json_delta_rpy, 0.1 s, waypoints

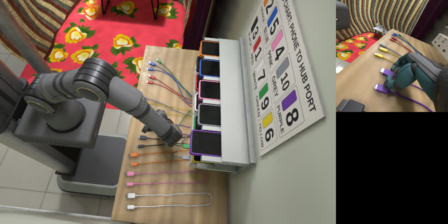R 393 55 5, -42 7 -90, 12 99 2, 6, tips 14 25 91, 15 51 92, 5 36 62. Base. Camera 459 -325 832, -1 46 -89, 99 10 4

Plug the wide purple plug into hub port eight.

{"arm": {"position": {"x": 0.4, "y": 1.7, "z": 0.6}, "rotation": {"roll": 0.2, "pitch": 0.0, "yaw": 0.0}, "grip": 0.04, "thumb": {"thumb_x": -0.3, "thumb_y": 0.9, "thumb_z": -0.5}, "index": {"index_x": 0.0, "index_y": -5.0, "index_z": 0.0}, "middle": {"middle_x": 0.0, "middle_y": 0.0, "middle_z": 0.1}}, "base": {"forward": 0.9, "left": 0.3, "turn_left": 0.0}}
